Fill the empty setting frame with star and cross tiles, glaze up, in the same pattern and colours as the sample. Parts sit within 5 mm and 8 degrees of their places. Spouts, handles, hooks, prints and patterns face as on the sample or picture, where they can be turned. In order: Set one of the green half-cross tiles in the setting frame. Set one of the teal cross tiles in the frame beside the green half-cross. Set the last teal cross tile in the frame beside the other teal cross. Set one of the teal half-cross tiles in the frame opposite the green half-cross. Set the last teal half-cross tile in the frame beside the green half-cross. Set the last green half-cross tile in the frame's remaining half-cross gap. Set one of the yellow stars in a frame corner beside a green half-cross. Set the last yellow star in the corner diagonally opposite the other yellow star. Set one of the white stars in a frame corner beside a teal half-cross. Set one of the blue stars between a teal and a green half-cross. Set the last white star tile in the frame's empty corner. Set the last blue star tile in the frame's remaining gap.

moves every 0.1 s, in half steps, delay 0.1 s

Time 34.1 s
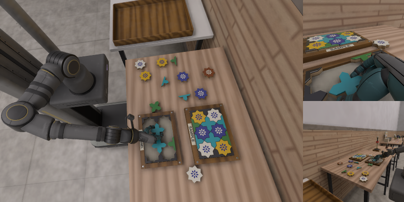C566 R490678289547570554575500434031t513509605i513567606m505536557e377616290

R505452534498514502500
R508460555499522504500t500501500
R511472569497528505500e641298614
R513478573497536505500e644338636
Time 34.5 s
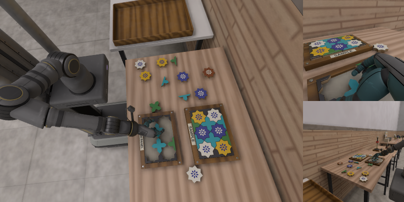C566 R491671295549571550570502429033t513508605i513570605m505536562e385596295

R516484577493542505500e627382645
R517488582493546505500e606418642
R516492591493548505500e585444631
R516494595493550507500e566464613
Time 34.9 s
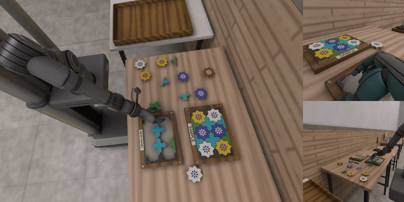C566 R494669308558574535551501414032t513508605i513570605m505536562e407573318

R515498599495550509500
R515500601497548509500
R516502603499548508500
R515502601500548510500
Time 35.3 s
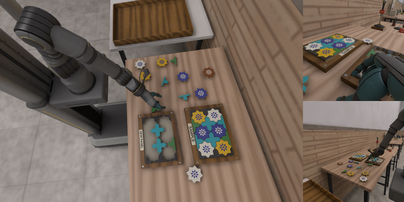C566 R497668323562576516525499403032t513508605i513570605m505536562e417568335

R517502601500548510500
R515502601502548510500
R515506601502548510500
R515510599502548510500
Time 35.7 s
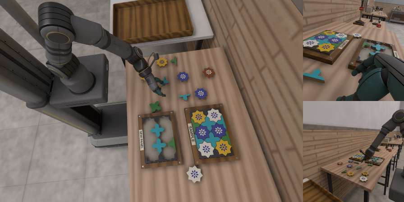C566 R500668340561579498498500400032t513508605i513570605m505536562e426571343

R514520589502544510500
R513530575501536508500
R510538551503526504500
R507542531502516502500
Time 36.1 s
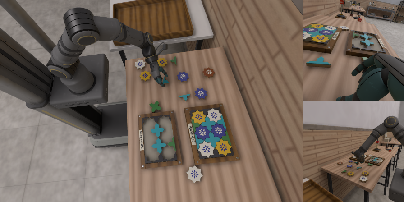C566 R503672354554583485474500404032t513508605i513570605m505536562e439580348

R502530514
hold
R500504500500500500500
hold
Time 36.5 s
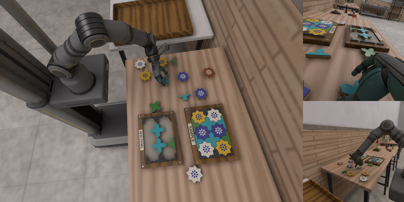C566 R503677357553583483469500405032t513508605i513570605m505536562e444585351

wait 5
R500500498
hold
hold
R502514498t500505500i500495500
R504526497t500511500i500490500
R504526497t500512500i500488500
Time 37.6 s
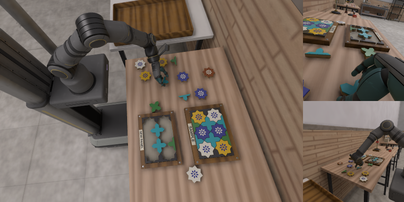C566 R503678357553583483469500405029t513511605i513568605m505536562e444586351

Rt500511500i500488500
Rt500511500i501488500
Rt500509500i501494500
Rt500504500i501495500
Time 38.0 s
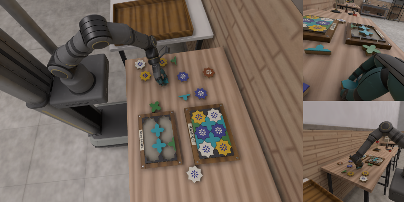C566 R503681357553583483469500405009t513524605i513553606m505536562e446588351

Rt500502498i500494498
Rt500508497i501487496m500500498
Rt501515494i502482493m500500497
R500488498t502517494
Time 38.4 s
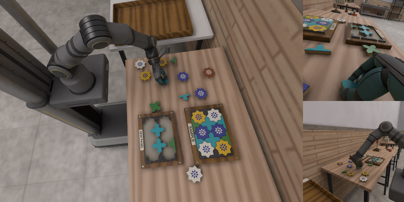C566 R503681357553583483469500405008t513524604i513551605m505536561e446588351

R500474498t502518494i503483493m500500497
R498454490
R495440479500498500500m500500497
R486442446500494500500
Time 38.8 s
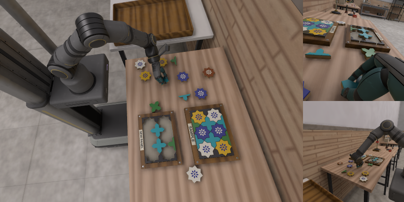C566 R503676356553583483469500405007t513525604i513551605m505537558e444586351

R477454414500488500500
R468474385500484500500m500500497
R464488372500482500500
R461496366500484500500
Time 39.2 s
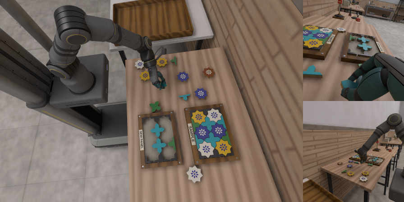C566 R500669342555583487476500403007t513524604i513551605m506537555e434576346

R461498364498484500500
R461498364498482500500m500501499
R461500364500482500500
R459500365500482502500
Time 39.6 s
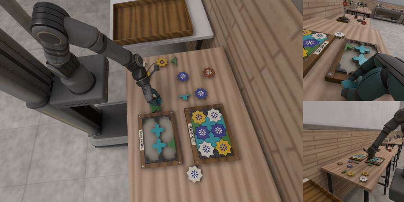C566 R493668319556583492486500401007t513524604i513551605m506537554e423569341

R460500367500482502500
R461500366500482500500e464496461
R461500366500482500500
R462500368500484500500
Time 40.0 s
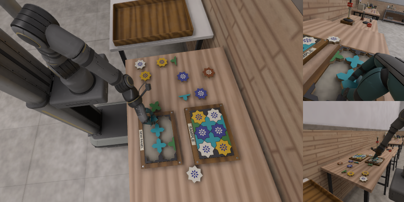C566 R487668297556583498497500400007t513524604i513551605m506538553e416567336

R463502376500484500500
R467506392500486500500
R474512411498488500500
R483518440498492500500
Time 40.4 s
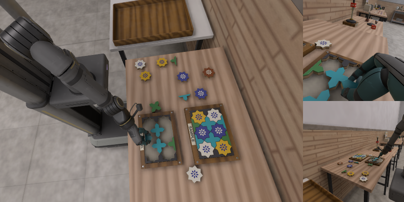C566 R480669276556583504506501400007t513525604i513551605m506538553e412569327

R491520467
R498516486
hold
hold
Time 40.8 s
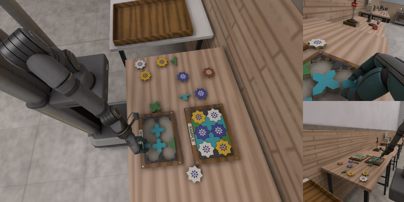C566 R479672270556583505508500400007t513524604i513551605m506538553e410572321

hold
hold
hold
R502500502
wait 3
R500502500503502508500
R502504500506506513500
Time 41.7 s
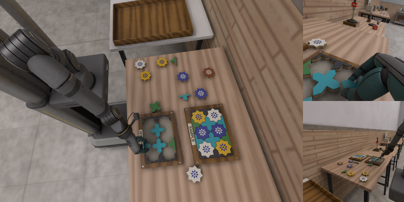C566 R479672271556583504508500400007t513524604i513551605m506538553e410572321

R504510499
R504516501503504508500
R500522500
R500520500
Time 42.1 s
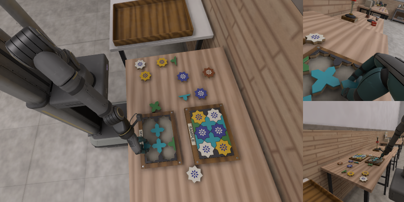C566 R479675271551586505506503400007t513525604i513551605m506538553e414572323

hold
hold
hold
hold
R502504498497498496500t501509498i501491498
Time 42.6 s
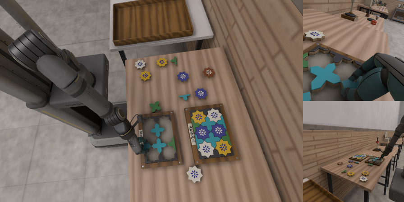C566 R479677271550586505505503400007t513525604i513551605m506538553e415573321

R502506498495498495500t500501500i500499500
Rt500499500i500501500
Rt500498500i500501500
Rt500498500i500502500
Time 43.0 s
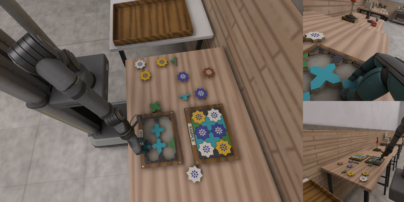C566 R479677270552585504506501400010t513523604i513553606m506538553e414574319

R500498500t500498500i500502500
R500486500t500492500i500510500m500500502
R502470502500498500500t500487500i500515500m500498504
R510458511500490500500t500488500i500514500m500498506
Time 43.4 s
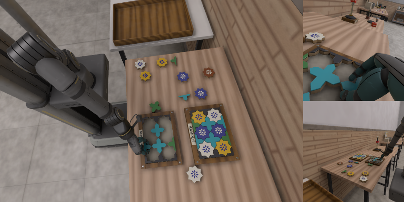C566 R479676270553585504506501400018t512518604i513559606m506537554e414574320

R519456521500482502500t500493500m500499506
R530464536500470502500m500501505
R539476545500462502500
R544486550500456502500
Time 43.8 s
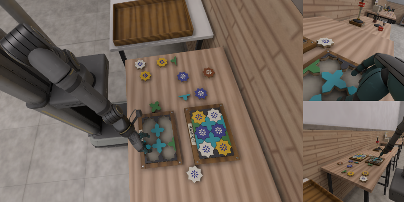C566 R482670274551585510518501402032t512509604i513570606m506536561e411571324

R549492553500454502500
R549496555498454502500
R549498555498454500500
R549500555498454500500
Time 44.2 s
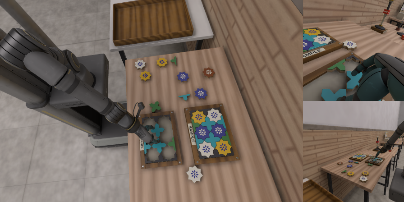C566 R490668284545586522543501410033t512508604i513570606m506537562e409571321

R549498553498454500500
R551498553498454502500
R551498555498454502500
R551500555498452502500
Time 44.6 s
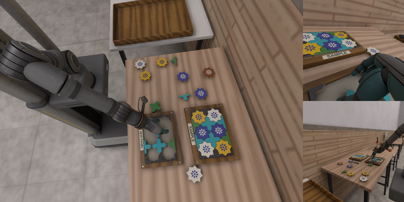C566 R498668293537587533565500424033t512508604i513570606m506537562e407575315

R549500557498452500500
R549498555498454500500
R549498555498454500500
R551498557498454500500
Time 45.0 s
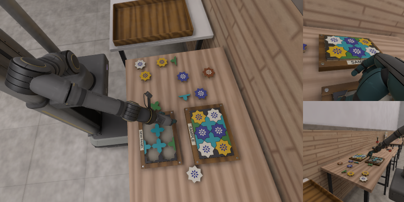C566 R506668303526588540584500445033t512508604i513570606m506537562e408581307

R549500557498454500500
R549500557498454500500
R549500557498454500500
R549500557498454500500
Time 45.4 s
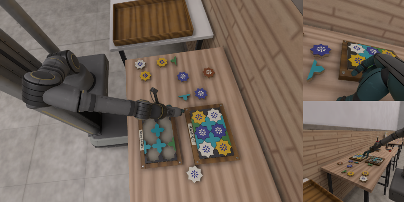C566 R514668313514589544595500470033t512508604i513570606m506537562e412590302

R551502559498454500500
R549506557498454500500
R547512558498456498500
R542520550498460498500
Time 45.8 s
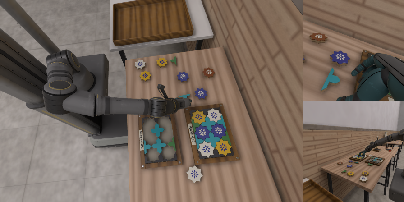C566 R522669323501589545600500497033t512508604i513570606m506537562e420600300

R537530543498466498500
R527536530498476500500
R515538520498486500500
R507528509
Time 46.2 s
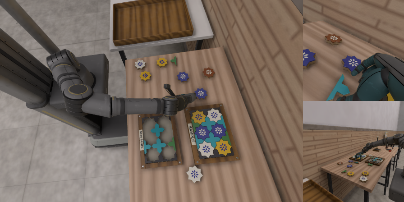C566 R527674329493590544599500515033t512508604i513570606m506537562e430609301

hold
hold
R500500500
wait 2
R498514502t500507500i500496500
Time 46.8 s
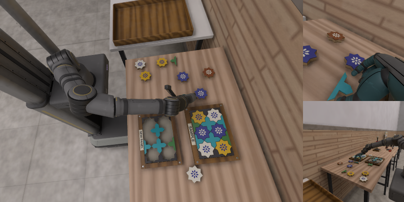C566 R528677330492590543599500517033t512508604i513570606m506537562e432612302

R499526504t500512500i500490500
R499526504t500512500i500489500
Rt500511500i500488500
Rt500510500
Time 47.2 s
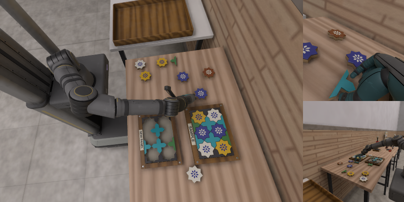C566 R528680331492590543599500517019t512518605i513562606m506537562e432613302

Rt500506500i500493500
R500500500i500494500
Rt501502499i501494498
Rt501510497i502488496m500500498
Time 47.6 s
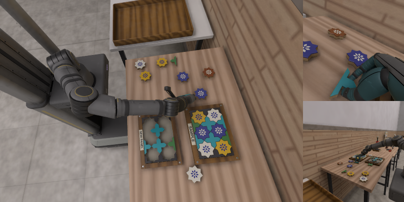C566 R528681331493590543599500517008t512525605i513554606m506537562e432614302

R500498500t502517494i503484494m500500497
R500488500t502518494i503484494
R500474500t502519494i503483494m500500497
R497456496500504500500i502482493
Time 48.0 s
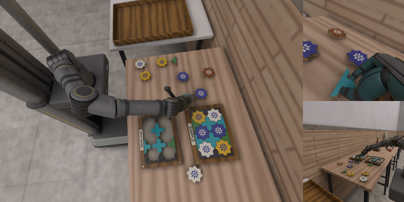C566 R528680331492590543599500517006t513526604i514552606m506537559e432613302

R495446491500512500500m500500497
R487448480500524500500
R481460470500534500500
R476474463500540500500m500500498
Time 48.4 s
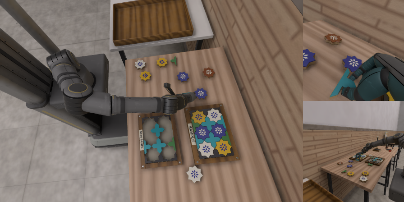C566 R527673329495590543599500511006t513526604i513552605m506537556e429607302

R474482461500544500500
R472490462500546500500
R472494462500548500500m500500498
R472496462500548500500
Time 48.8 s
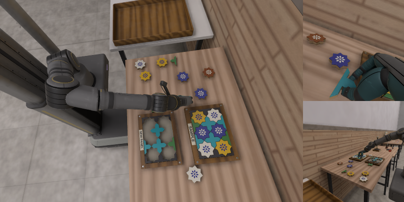C566 R523669323506590543599500486006t513526604i513552605m506537555e422596303

R472498462500548500500
R474500461500546500500
R474500461500546502500
R474500461500546502500
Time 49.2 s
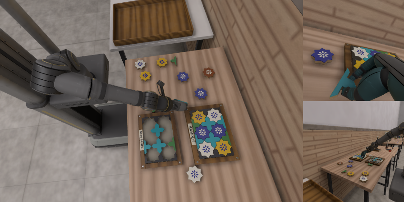C566 R519669316518590540591500459006t513526604i513552605m506537553e420585310

R474500461498548500500
R474500461498548500500
R474498461498548500500
R474498461500548500500
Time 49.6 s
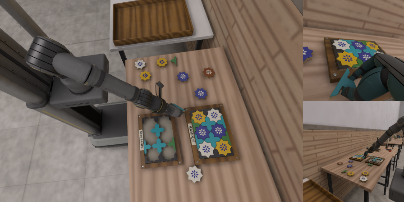C566 R514669310528590534577500436006t513526604i513552605m506537553e422577322

R474498461500548500500
R474498461500548500500
R476498461498548500500
R474500461498546502500
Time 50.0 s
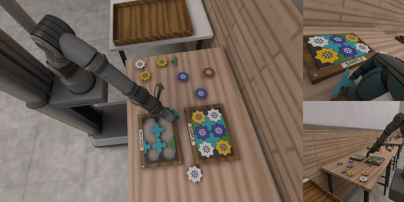C566 R510669303536590525556501417006t513526604i513552605m506537553e426573335

R476502461498546502500
R476504461498546502500
R476506463498544500500
R481506468498540500500
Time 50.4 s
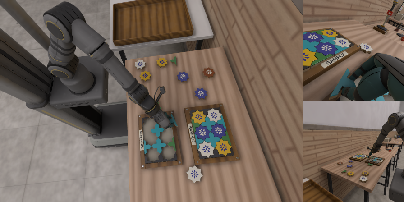C566 R506669296541590515532501405006t513526604i513552605m506537553e431573348

R484510474498532500500
R489514481498522500500
R494518489498514500500
R497516494
